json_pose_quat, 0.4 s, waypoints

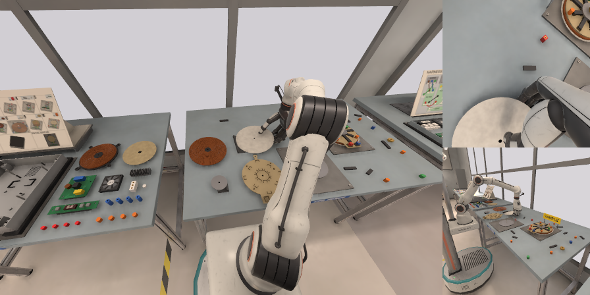R 636 -206 45, -1 66 -75, 0 -75 -66, 47, tips 21 32 176, 30 101 178, 6 100 178, -18 101 173, -40 105 155. Base. Head -8 47. Camera 21 145 631, 68 -10 -73, -14 -99 0
{"arm": {"position": [0.636, -0.206, 0.045], "rotation": [0.352, -0.936, -0.001, 0.003], "gripper": 0.047, "thumb": [0.021, 0.032, 0.176], "index": [0.030, 0.101, 0.178], "middle": [0.006, 0.100, 0.178], "ring": [-0.018, 0.101, 0.173], "little": [-0.040, 0.105, 0.155]}, "base": [0.000, 0.000, 0.000], "head": [-0.140, 0.819]}

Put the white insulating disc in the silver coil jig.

{"arm": {"position": [0.636, -0.207, 0.074], "rotation": [0.508, -0.861, -0.001, 0.002], "thumb": [0.021, 0.032, 0.177], "index": [0.030, 0.100, 0.177], "ring": [-0.018, 0.102, 0.173], "little": [-0.039, 0.105, 0.155]}, "head": [-0.138, 0.820]}
